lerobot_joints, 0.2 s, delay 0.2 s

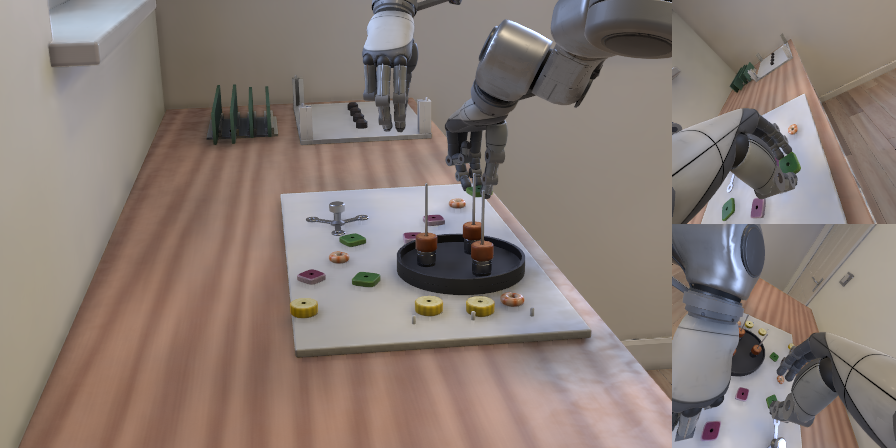R joints 92 72 -75 104 119 -57 -22, 641 -204 189, 0 0 -100, 34 94 0, 39, tips 14 23 134, 26 78 136, 7 78 135, -11 43 71. L joints 105 26 -95 109 73 -35 44, 520 -207 81, 0 0 -100, -29 96 0, 28, tips 15 -29 134, 25 -73 135, 7 -73 135, -11 -44 66. Torso joints 624. Base. Camera 824 1085 473, -7 -94 -32, -100 8 -3
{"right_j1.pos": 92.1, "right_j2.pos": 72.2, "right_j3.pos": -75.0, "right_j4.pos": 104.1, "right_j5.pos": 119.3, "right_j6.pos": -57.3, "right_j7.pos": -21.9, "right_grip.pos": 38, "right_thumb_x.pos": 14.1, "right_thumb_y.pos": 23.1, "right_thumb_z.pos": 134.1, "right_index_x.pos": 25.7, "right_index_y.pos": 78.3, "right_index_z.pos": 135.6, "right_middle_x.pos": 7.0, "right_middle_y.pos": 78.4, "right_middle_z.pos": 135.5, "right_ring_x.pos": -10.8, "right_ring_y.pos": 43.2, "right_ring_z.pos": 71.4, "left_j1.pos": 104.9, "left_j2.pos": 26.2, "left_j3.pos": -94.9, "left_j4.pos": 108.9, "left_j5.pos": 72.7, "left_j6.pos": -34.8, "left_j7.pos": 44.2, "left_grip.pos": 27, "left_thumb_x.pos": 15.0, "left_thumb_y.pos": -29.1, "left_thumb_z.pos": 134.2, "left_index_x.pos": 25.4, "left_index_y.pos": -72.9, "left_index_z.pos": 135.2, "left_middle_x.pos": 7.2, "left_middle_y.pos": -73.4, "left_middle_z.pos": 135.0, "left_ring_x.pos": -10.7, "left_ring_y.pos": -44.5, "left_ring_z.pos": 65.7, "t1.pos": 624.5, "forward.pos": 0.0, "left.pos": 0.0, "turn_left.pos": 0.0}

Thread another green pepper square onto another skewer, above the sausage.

{"right_j1.pos": 92.7, "right_j2.pos": 71.3, "right_j3.pos": -80.8, "right_j4.pos": 106.8, "right_j5.pos": 108.2, "right_j6.pos": -49.7, "right_j7.pos": -5.8, "right_grip.pos": 38, "right_thumb_x.pos": 14.5, "right_thumb_y.pos": 22.9, "right_thumb_z.pos": 134.2, "right_index_x.pos": 25.7, "right_index_y.pos": 77.9, "right_index_z.pos": 135.6, "right_middle_x.pos": 7.0, "right_middle_y.pos": 78.2, "right_middle_z.pos": 136.0, "right_ring_x.pos": -10.8, "right_ring_y.pos": 43.0, "right_ring_z.pos": 71.7, "left_j1.pos": 109.4, "left_j2.pos": 38.8, "left_j3.pos": -93.3, "left_j4.pos": 116.4, "left_j5.pos": 81.1, "left_j6.pos": -37.0, "left_j7.pos": 41.4, "left_grip.pos": 13, "left_thumb_x.pos": 15.8, "left_thumb_y.pos": -34.1, "left_thumb_z.pos": 133.0, "left_index_x.pos": 25.4, "left_index_y.pos": -70.4, "left_index_z.pos": 134.7, "left_middle_x.pos": 7.2, "left_middle_y.pos": -71.3, "left_middle_z.pos": 134.4, "left_ring_x.pos": -10.7, "left_ring_y.pos": -44.0, "left_ring_z.pos": 66.0, "t1.pos": 624.2, "forward.pos": 0.0, "left.pos": 0.0, "turn_left.pos": 0.0}
